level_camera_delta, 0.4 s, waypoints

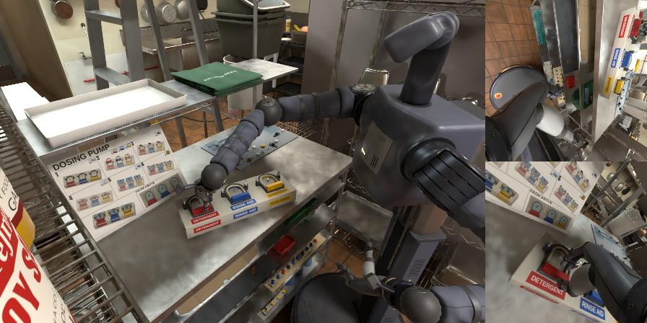R -145 673 742, 0 100 4, -41 -3 91, 25, tips 15 27 124, 24 66 125, 6 66 125, -10 40 63, -22 39 57. L 309 669 513, 8 5 100, 51 -86 0, 96, tips 15 12 123, 21 -106 124, 4 -106 125, -13 -107 122, -28 -104 102. Base. Camera 771, -1 56 83, 100 1 0

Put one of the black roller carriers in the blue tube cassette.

R501470500500500500501t500500500m500500500r500500503l500500502 L500500500 B500500500
